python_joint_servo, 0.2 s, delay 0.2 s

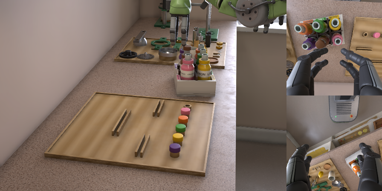R joints -8 -53 87 84 105 165 23, 356 -162 218, 0 0 -100, 0 100 0, 126, tips 18 -74 147, 18 74 147, -18 74 147, -18 -74 147. L joints -10 15 37 63 114 155 60, 564 109 190, 0 0 -100, -44 90 0, 32, tips 18 24 146, 18 -24 147, -18 -24 147, -18 24 147. Torso joints 792. Base. Camera -173 1298 591, 55 -73 -40, -80 -60 0
right.servo_j([-0.148, -0.917, 1.524, 1.458, 1.828, 2.880, 0.406])
right.gripper.move(0.126)
right.move_thumb(0.018, -0.074, 0.147)
right.move_index(0.018, 0.074, 0.147)
right.move_middle(-0.018, 0.074, 0.147)
right.move_ring(-0.018, -0.074, 0.147)
left.servo_j([-0.169, 0.264, 0.648, 1.108, 1.987, 2.711, 1.040])
left.gripper.move(0.032)
left.move_thumb(0.018, 0.024, 0.146)
left.move_index(0.018, -0.024, 0.147)
left.move_middle(-0.018, -0.024, 0.147)
left.move_ring(-0.018, 0.024, 0.147)
torso.move(0.792)
base.move(0.000, 0.000, 0.000)

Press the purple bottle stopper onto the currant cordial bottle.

right.servo_j([-0.154, -0.922, 1.525, 1.463, 1.825, 2.882, 0.410])
left.servo_j([-0.166, 0.257, 0.654, 1.111, 1.985, 2.714, 1.035])
left.move_thumb(0.018, 0.023, 0.146)
left.move_middle(-0.018, -0.024, 0.146)
left.move_ring(-0.018, 0.024, 0.146)
base.move(0.002, -0.013, 0.038)
